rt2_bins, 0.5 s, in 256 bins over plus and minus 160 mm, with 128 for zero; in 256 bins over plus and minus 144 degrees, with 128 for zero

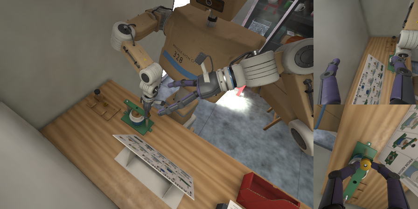R 320 -35 179, -1 -1 -100, 82 57 -1, 23, tips 0 -21 146, 0 19 146. L 406 130 559, 54 -61 -58, -83 -49 -26, 126, tips 0 75 146, 0 -74 147. Base. Camera 648 287 902, -46 -37 -81, -71 69 9

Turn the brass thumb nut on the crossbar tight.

0 128 128 128 128 128 128 194 128 112 133 128 148 135 128 128 128 128 128 128 0 128 128 128 128 128 128 128 128 128
